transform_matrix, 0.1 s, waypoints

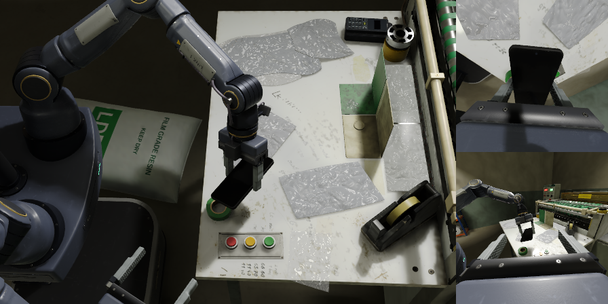R 429 -287 275, 50 86 -7, 87 -50 5, 110. L 557 -1 103, 0 -43 -90, 79 -55 26, 74. Camera 615 -605 1232, -7 51 -86, 100 5 -5
right matrix: -0.009 0.867 0.498 0.429 0.086 -0.495 0.864 -0.287 0.996 0.051 -0.070 0.275; gripper: 0.110
left matrix: 0.613 0.790 -0.003 0.557 0.712 -0.554 -0.432 -0.001 -0.342 0.263 -0.902 0.103; gripper: 0.074

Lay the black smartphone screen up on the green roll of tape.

right matrix: -0.010 0.867 0.498 0.429 0.086 -0.495 0.864 -0.287 0.996 0.052 -0.070 0.275
left matrix: 0.460 0.882 -0.103 0.514 0.816 -0.466 -0.341 -0.025 -0.349 0.073 -0.934 0.078; gripper: 0.061
